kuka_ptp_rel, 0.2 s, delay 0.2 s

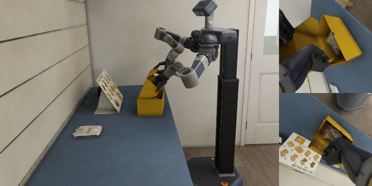R joints 11 109 -97 122 -112 95 120, 417 -58 310, 96 -15 -23, -23 2 -97, 0, tips 15 40 123, 18 53 123, 4 54 124, -12 53 121, -27 53 108. L joints 52 69 -104 128 -150 65 172, 418 97 188, 59 28 -76, -22 96 18, 0, tips 16 -40 123, 21 -55 125, 4 -56 125, -12 -55 122, -27 -54 109. Torso joints 636. Base. Camera 497 1955 728, 2 -96 -29, -100 -1 -4

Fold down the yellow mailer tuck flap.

R: PTP_REL {A1 -0.06, A2 0.01, A3 -0.11, A4 0.21, A5 -0.31, A6 0.08, A7 0.34}
L: GRIP(0.0)
